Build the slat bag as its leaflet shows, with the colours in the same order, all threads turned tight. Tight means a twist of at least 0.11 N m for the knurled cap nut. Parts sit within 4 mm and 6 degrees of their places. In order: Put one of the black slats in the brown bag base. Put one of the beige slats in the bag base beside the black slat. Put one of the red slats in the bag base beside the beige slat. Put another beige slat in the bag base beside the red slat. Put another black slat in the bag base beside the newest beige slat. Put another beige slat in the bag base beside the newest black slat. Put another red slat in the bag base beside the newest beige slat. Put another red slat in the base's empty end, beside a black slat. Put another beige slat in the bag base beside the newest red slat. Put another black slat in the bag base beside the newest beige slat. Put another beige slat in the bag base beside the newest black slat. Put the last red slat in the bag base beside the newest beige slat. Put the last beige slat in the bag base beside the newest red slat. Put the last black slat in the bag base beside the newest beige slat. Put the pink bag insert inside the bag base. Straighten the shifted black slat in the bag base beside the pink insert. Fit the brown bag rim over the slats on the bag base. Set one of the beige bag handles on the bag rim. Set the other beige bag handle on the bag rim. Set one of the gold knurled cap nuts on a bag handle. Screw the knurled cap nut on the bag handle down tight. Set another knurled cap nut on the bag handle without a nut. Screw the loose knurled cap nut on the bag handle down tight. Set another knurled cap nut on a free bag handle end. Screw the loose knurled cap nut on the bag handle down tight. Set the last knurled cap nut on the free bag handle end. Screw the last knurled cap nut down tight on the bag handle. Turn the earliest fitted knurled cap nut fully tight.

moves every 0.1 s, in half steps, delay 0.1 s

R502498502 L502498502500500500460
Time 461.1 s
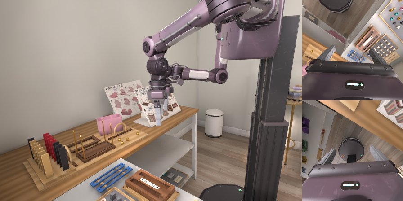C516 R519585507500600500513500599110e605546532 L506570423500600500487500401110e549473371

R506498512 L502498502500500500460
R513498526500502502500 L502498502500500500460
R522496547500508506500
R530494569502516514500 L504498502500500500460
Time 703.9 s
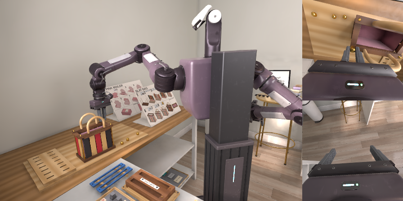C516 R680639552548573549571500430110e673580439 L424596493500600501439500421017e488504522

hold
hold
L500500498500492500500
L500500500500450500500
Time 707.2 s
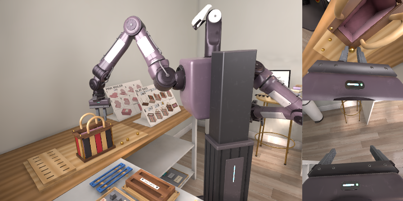C516 R680639552548573549571500430110e673580440 L424596493500600501400500503026e482473487

hold
hold
hold
hold
L500498498500526500500
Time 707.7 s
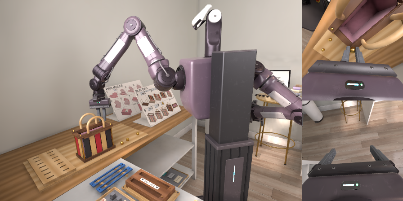C516 R680639552548573549571500430110e673580440 L424596493500600500400500503017e482473487

L500498498500574500500
L500498498500606502500
L502498498500616502500
L502498498500618502500
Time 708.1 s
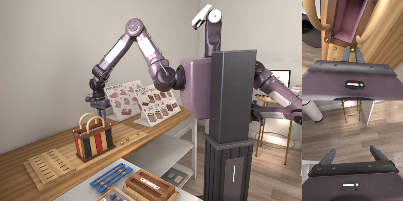C516 R680639552548573549571500430110e673580440 L424596493500600501418500557017e484475492

L502498498500618500500
L502498498498618500500e509522535
L500498498500618502500
L500498498500618500500
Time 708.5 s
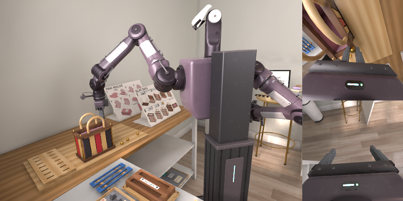C516 R680639552548573549571500430110e673580440 L424596493501600500482500598017e486480501

L500498498500618500500
L502498498500616500500
L501498496500616500500e506528529
L501498496500618500500
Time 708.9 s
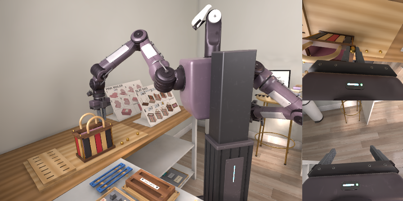C516 R680639552548573549571500430110e673580440 L424596493500600500573500568017e487486509

L501498496500618500500
L500498498500616500500e502528524
L500498498500618500500
L502498498500618500500
